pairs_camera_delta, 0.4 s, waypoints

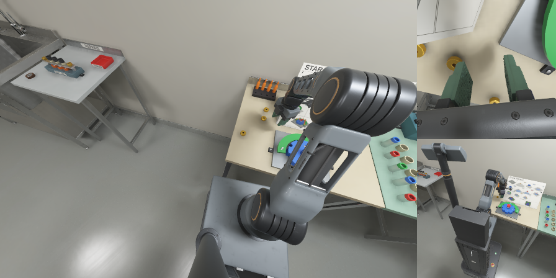R 349 -100 702, 0 50 87, 28 83 -48, 45. Base. Head 12 60. Camera 638, 0 -50 -87

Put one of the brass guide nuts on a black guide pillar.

position x=-41 y=-31 z=+54 rotation rx=+0.3 ry=-7.2 rz=-12.1 | base forward=+0 left=+0 turn_left=+0.0
